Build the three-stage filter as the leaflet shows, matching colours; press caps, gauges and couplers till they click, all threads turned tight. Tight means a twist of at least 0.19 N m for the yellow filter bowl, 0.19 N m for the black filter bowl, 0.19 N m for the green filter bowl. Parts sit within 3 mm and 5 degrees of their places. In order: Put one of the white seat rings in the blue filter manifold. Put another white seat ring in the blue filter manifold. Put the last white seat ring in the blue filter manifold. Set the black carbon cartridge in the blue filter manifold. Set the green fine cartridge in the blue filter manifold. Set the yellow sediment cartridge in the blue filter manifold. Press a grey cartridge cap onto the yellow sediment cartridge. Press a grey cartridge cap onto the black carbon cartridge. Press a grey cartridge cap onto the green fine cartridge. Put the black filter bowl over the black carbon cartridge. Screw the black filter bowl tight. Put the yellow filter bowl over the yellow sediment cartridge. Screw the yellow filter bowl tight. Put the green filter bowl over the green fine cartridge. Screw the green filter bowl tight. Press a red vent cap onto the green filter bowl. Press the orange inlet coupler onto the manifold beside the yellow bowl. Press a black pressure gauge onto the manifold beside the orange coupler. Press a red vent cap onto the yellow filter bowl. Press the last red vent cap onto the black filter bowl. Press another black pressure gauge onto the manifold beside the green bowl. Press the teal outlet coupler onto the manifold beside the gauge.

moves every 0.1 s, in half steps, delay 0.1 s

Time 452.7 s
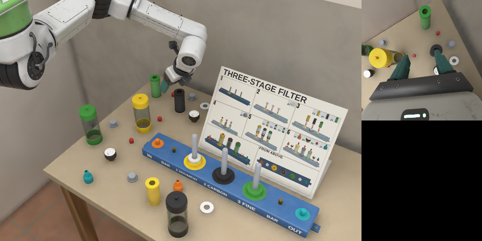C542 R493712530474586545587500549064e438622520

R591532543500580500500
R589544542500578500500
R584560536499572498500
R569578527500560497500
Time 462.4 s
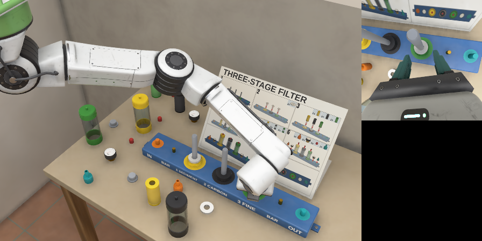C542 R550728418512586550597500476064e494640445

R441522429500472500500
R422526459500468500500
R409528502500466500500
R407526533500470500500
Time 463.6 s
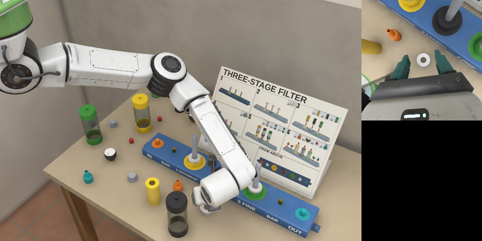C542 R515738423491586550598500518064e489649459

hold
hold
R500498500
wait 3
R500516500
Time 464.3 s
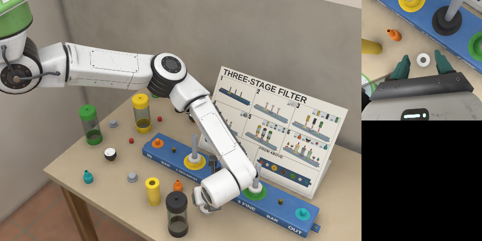C542 R516738423491586551598500518064e489649459

R500534500
R500542500
R500540500
R499526498
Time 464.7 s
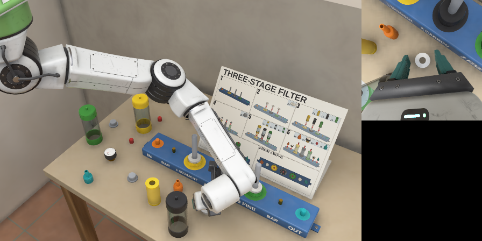C542 R516746423490586551598500518064e488654456

hold
hold
R500500500500500500473
hold
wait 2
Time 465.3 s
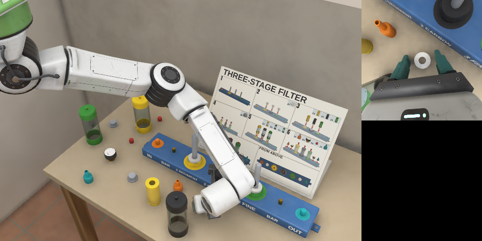C542 R515747423490586551598500518064e487655456

hold
hold
hold
hold
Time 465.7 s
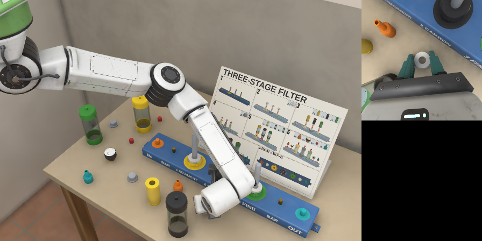C542 R516747423491586551598500518038e487655456

hold
hold
R500480500500500500495e505482506
R500458500e507470515
R501430502e508458525
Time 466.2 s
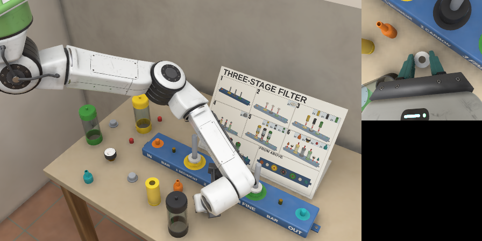C542 R516743423491586551598500518039e488652457

R503412503e508448530
R505398509e509440529
R509396516e506438532
R515400527e502438536
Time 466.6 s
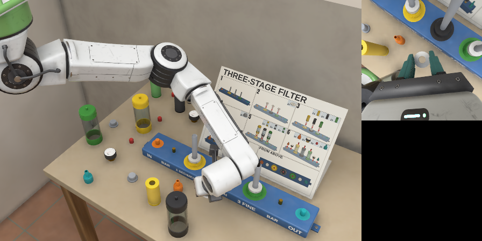C542 R517723425491586551598500518038e490640464

R523408538e497440537
R532422555
R539436567
R543452577
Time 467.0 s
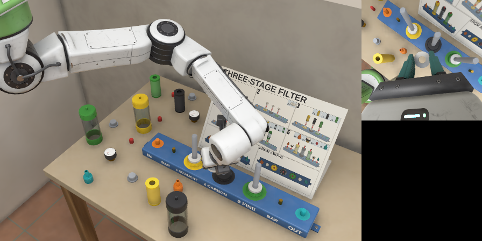C542 R523706436491586551598500518038e488628473

R543466574
R532492555e488486523
R518510532e495496510
R507512515
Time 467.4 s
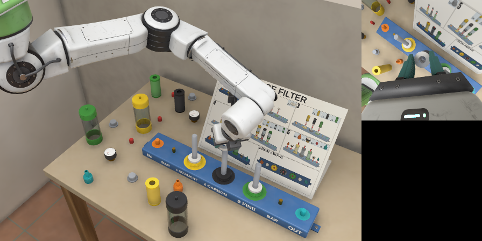C542 R530703447490586551598500518038e486625478

hold
hold
hold
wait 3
R500512497
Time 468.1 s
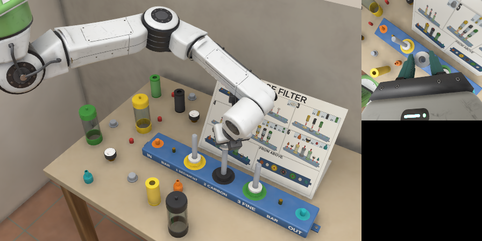C542 R530704448491586551598500518038e486625478

R500526494
R502528496
R500526500
R500542500
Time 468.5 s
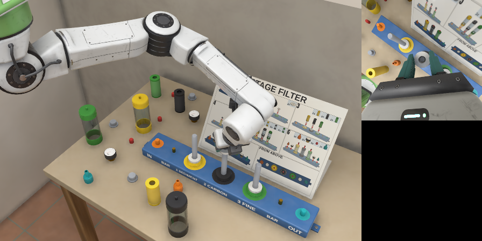C542 R530709447490586551598500518038e486629477

R500560500
R500572500e503542482
R499578498e501542480
R499578498e502544477
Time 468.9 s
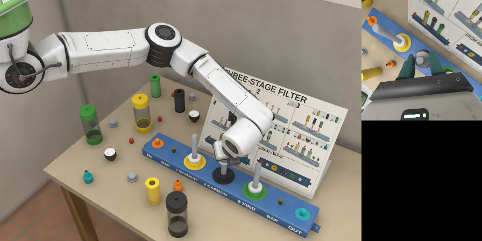C542 R530724447490585551598500518038e486638473

R500568500
R500546500
R500526500
R500512500
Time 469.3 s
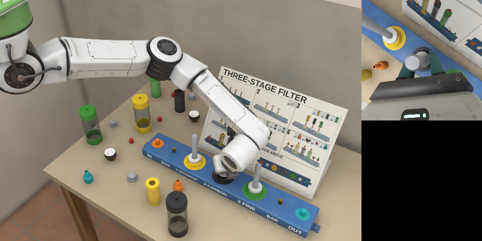C542 R530735447490586551598500518038e486644470

hold
hold
R500500500500500500519
hold
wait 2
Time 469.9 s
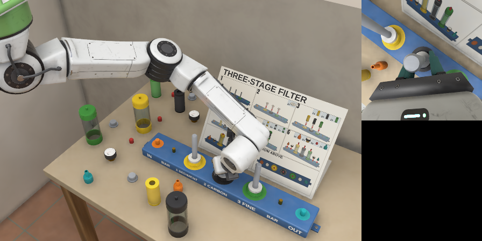C542 R530735447491586551598500518043e486644470

hold
hold
hold
R500500500
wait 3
R500478500
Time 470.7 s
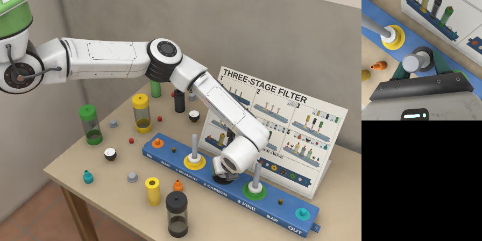C542 R530735447490586551598500518057e486645470

R500452500
R498422504e500450527
R495404512497500500500e496436538
R488400532494500500500e482432558
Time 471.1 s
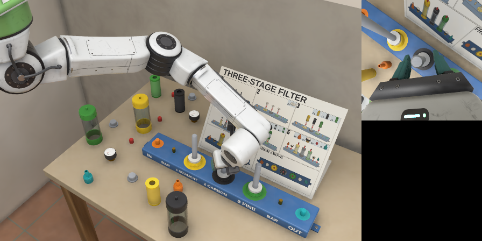C542 R530723448491586551598500518057e486635475

R479408552492500499500
R472428572489500499500
R467448587486500499509
R462468597485498498500
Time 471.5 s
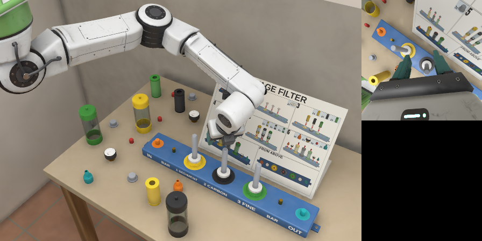C542 R525706460492589544598500518057e475624494

R460482601483498496500e412482587
R460494601482500497500e408486580
R462502602482500497500e404494570
R460508601482500497500e403504563
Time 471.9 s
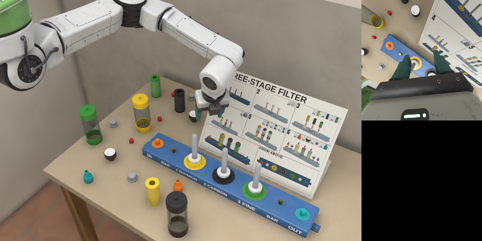C542 R517703482494594533598500518066e455622511

R462504602483500496500
R459510602485500498500
R462502602485500498500
R460510601482500497500
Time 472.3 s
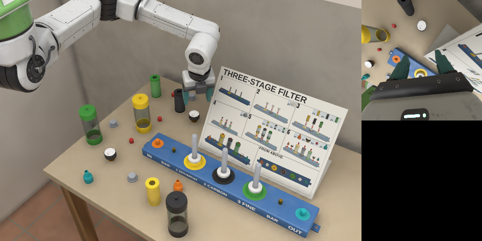C542 R509704504496598521598500518066e435624521

R462512602483500496500e423514522
R460520601483500496500
R462528597485500498500
R465546588486500496500
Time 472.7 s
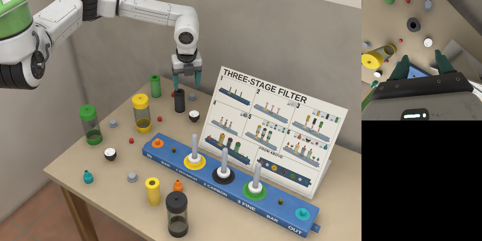C542 R501708525498600508598500518066e421629525

R472556575487500498500
R481558548493500498500
R491546521e502524496
R498526504500500500500
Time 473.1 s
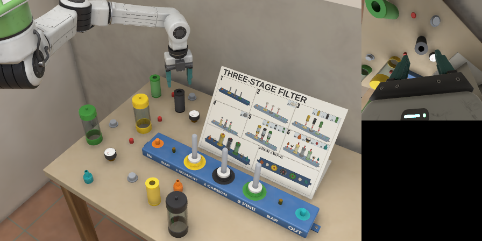C542 R495719538500600500598500518066e417638524

hold
hold
hold
hold
